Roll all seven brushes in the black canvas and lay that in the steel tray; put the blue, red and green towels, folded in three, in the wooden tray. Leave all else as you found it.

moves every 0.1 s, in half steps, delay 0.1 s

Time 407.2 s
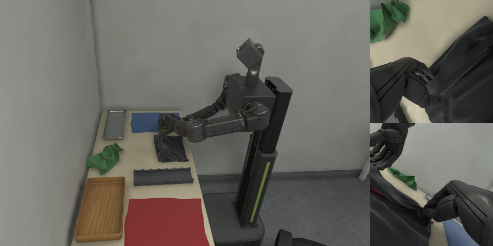C531 R485754632439573469427433484000t514532605i518542605m504539605r489538602l477540591e588720692 L490749592549587507586450512040t513487605i518434605m504434605r490434602l476433591e527678529

L522480500499500506500
L524484501499500506500
L524488501500500509500
L524492501500500509500
L524494501500500509500
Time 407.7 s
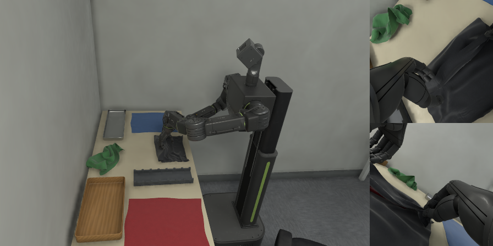C531 R485754632439573469427433484000t514532605i518542605m504539605r489538602l477540591e588720692 L494746592544589507589455512040t513487605i518434605m504434605r490434602l476433591e527674526

L522496500498500508500
L520500501498500508500
L520502501500500509500
L518504500499500511500
L518506500499500511500
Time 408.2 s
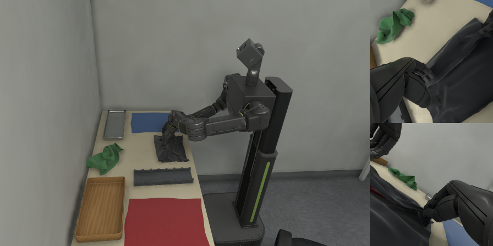C531 R485754632439573469427433484000t514532605i518542605m504539605r489538602l477540591e588720692 L498746593538592506591461513040t513487605i518434605m504434605r490434602l476433591e527673524

L517506502498500508500
L517506502500500509500
L517508502500500509500
L516510499500500509500
L513512500498500508500
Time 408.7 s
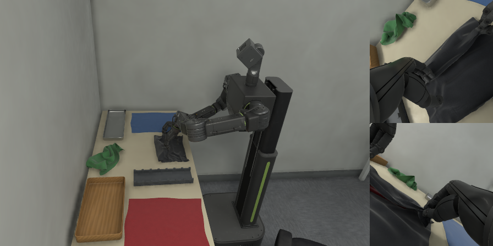C531 R485754632439573469427433484000t514532605i518542605m504539605r489538602l477540591e588720692 L501747593531595505594469513040t513487605i518434605m504434605r490434602l476433591e528674524

L512512499497500510500
L512512499499500511500
L512514499500500509500e499502506
L512514499500500509500e499502506
L511512501498500508500
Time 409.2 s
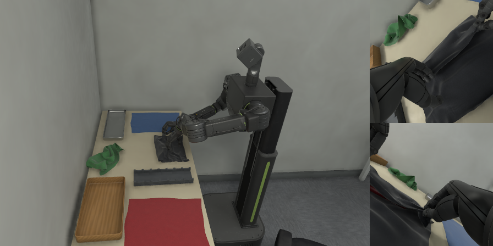C531 R485754632439573469427433484000t514532605i518542605m504539605r489538602l477540591e588720692 L504751593524597504596475513040t513487605i518434605m504434605r490434602l476433591e528675524

L509508500499500506500
hold
hold
hold
L496484495504498500500t500506500i500495500m500495500r500495500l500494500
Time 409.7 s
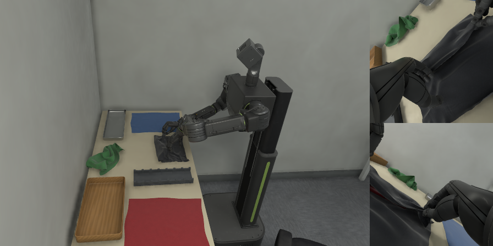C531 R485754632439573469427433484000t514532605i518542605m504539605r489538602l477540591e588720692 L505752594521598503597479513040t513487605i518434605m504434605r490434602l476433591e528676525

L487470491508498502500t500511500i500489500m500489500r500489500l501492500
L473454486514496503500t500516500i500485500m500484500r500485500l501489498
L464450483520496501500t500513500i500488500r500488500l501492498
L447464481524496501500m500493500l500494498
L434484479524496501500l499496498
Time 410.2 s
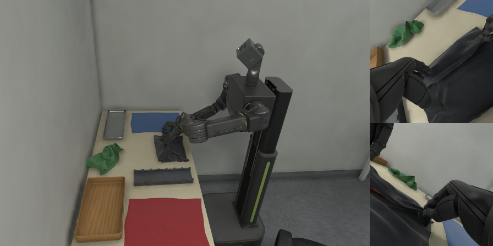C531 R485754632439573469427433484000t514532605i518542605m504539605r489538602l477540591e588720692 L500745592519597513597479514073t512503605i518418606m504418605r490418602l477420590e528673520

L427502480524494501500e510508472
L428512482524494501500
L447522488519494503500
L470530493512496502500
L488536496508498502500
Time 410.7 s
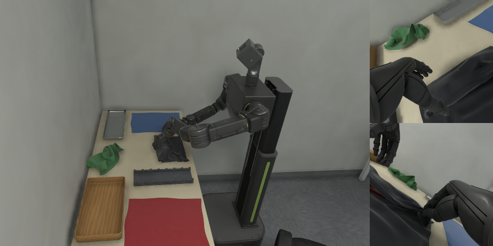C531 R485754632439573469427433484000t514532605i518542605m504539605r489538602l477540591e588720692 L485747589518594530596477514075t512505605i518417606m504417605r490417602l477419589e531675514

L498536499
L503536499504500502500
L504534500504500502500
L503532499
L503530499
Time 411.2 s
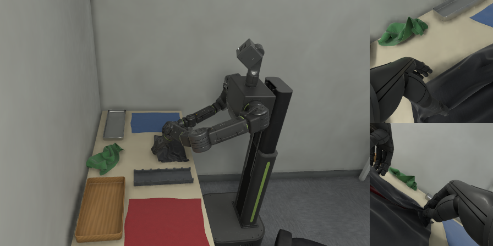C531 R485754632439573469427433484000t514532605i518542605m504539605r489538602l477540591e588720692 L484755589517593533597477513075t512505605i518417606m504417605r490417602l477419589e532681514

L503520499
hold
hold
hold
L503500499501500507500e500500500
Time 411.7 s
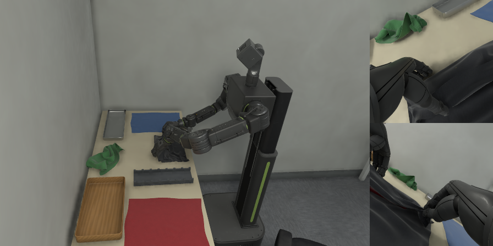C531 R485754632439573469427433484000t514532605i518542605m504539605r489538602l477540591e588720692 L484758589517593533597478513075t512505605i518417606m504417605r490417602l477419589e532684515

L503502499499500515500e503504499
L504504500499498520500
L504504500498498517500
L504502500499500511500
L503500499499500506500
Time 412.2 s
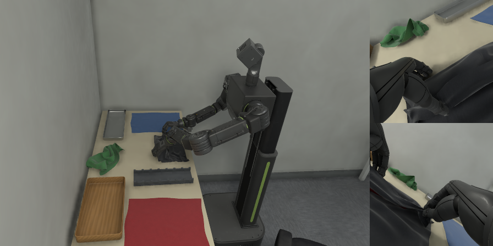C531 R485754632439573469427433484000t514532605i518542605m504539605r489538602l477540591e588720692 L484759589507594532598488514075t512505605i518417606m504417605r490417602l477419589e533685515

hold
hold
hold
Lt500498500i500502500m500503500r500503500l500503501
Lt500492500i500508500m500508500r500509500l500509502
Lt500489500i500511500m500512500r500512500l500511502
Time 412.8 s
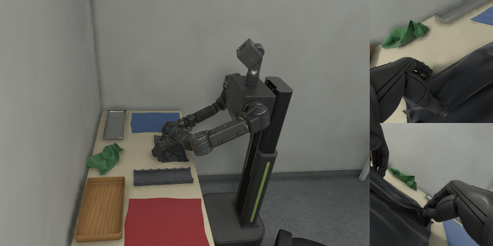C531 R485754632439573469427433484000t514532605i518542605m504539605r489538602l477540591e588720692 L484759589505595532598490514074t513504605i518417606m504418605r490417602l477421590e534686514

Lt500490500i500511500m500512500r500512500l499504500
Lt500490500i500510500m500507500r500505500l499499499
Lt500497500i500504500m500505500r500505500l499497498
Lt500497500i500503500m500504500l499497498
Lt500497500l499497498
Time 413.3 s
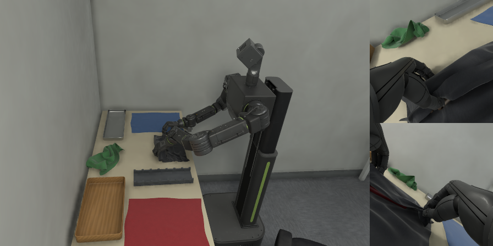C531 R485754632439573469427433484000t514532605i518542605m504539605r489538602l477540591e588720692 L484759589505595532598490514046t513491605i518433606m504431605r490431602l477432594e534686514

Ll499497498
Li500503500m500502500r500505500l499501498
Lt500493499i500506499m500503499r500507500l499506498
Lt501490498i500507499m500505499r500507500l500507498
Lt500493499r500505500l500506499
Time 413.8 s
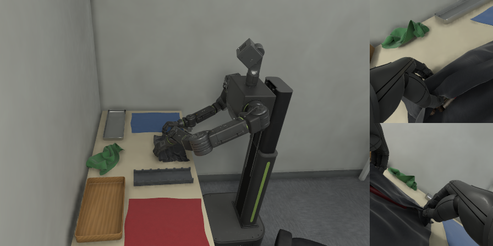C531 R485754632439573469427433484000t514532605i518542605m504539605r489538602l477540591e588720692 L484759589505595532598490514039t513487605i518436605m504435605r490437602l477435593e534686514

Lt500497500m500504500r500504500l500504500
Lt500500501i500502500r500504500l500504500
Lm500502500l500503500
Li500502500m500502500r500503500l500503500
Lm500502500
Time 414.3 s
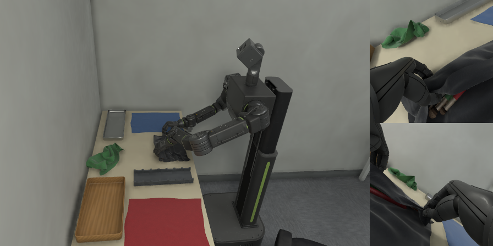C531 R485754632439573469427433484000t514532605i518542605m504539605r489538602l477540591e588720692 L484759589505595532598490514028t513481605i518441605m504440605r490445602l477443592e534686514

Li500502500m500502500r500502500l500502500
Lr500502500l500502500
Lm500502500
L503498499
Li500501500r500501500l500501500
